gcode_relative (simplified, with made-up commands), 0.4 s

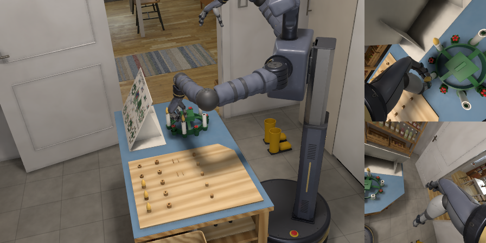R 481 -167 480, 0 0 -100, 100 0 0, 96, tips 15 -12 123, 21 106 124, 4 106 125, -13 107 122, -28 104 102. L 525 225 122, -41 -16 -90, -83 -34 44, 13, tips 16 -32 124, 23 -60 125, 6 -60 126, -10 -41 58, -21 -40 52. Base. Camera -155 1746 1161, 35 -77 -54, -93 -36 -8

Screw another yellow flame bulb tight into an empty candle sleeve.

T2 G91 G1 X0.1 Y-2.4 Z0.4 A0.1 B0.3 C-48.3 S0.0
T2 M100 (thumb) 0.8 -2.0 -0.1
T2 M100 (ring) -0.9 -1.1 -1.5
